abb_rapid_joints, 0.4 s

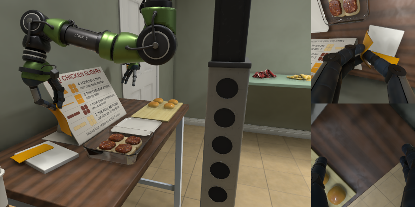R joints 40 43 24 16 -111 -9, 515 -478 140, 18 32 -93, 78 -62 -6, 126, tips 0 -75 146, 12 74 147, -12 74 147. L joints 12 -9 113 -17 -96 -117, 398 270 206, -7 -36 -93, 19 91 -37, 0, tips 0 8 147, 12 -5 148, -12 -5 148. Torso joints 845. Base. Camera -138 793 401, 33 -90 -27, -94 -34 0
T_ROB_R: MoveAbsJ [39.8,42.5,24.0,16.4,-111.0,-9.0], vmax, fine, tool0;
T_ROB_R: g_MoveTo 126.1;
T_ROB_R: Set_thumb [0.0,-74.9,145.6];
T_ROB_R: Set_index [11.5,73.6,146.7];
T_ROB_R: Set_middle [-11.5,73.6,146.7];
T_ROB_L: MoveAbsJ [11.9,-8.5,113.2,-16.8,-96.2,-116.6], vmax, fine, tool0;
T_ROB_L: g_MoveTo 0.0;
T_ROB_L: Set_thumb [0.0,8.0,146.6];
T_ROB_L: Set_index [11.5,-5.0,148.1];
T_ROB_L: Set_middle [-11.5,-4.8,147.6];
Set_torso [845.0];
Set_base [0.0,0.0,0.0];

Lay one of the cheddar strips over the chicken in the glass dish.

T_ROB_R: MoveAbsJ [39.7,42.6,23.8,16.4,-110.9,-8.9], vmax, fine, tool0;
T_ROB_L: MoveAbsJ [-4.1,-23.0,126.5,-18.4,-101.7,-96.7], vmax, fine, tool0;
T_ROB_L: Set_thumb [0.0,-4.1,141.6];
T_ROB_L: Set_index [11.5,5.1,143.8];
T_ROB_L: Set_middle [-11.5,4.7,143.7];
Set_base [0.1,0.1,0.0];
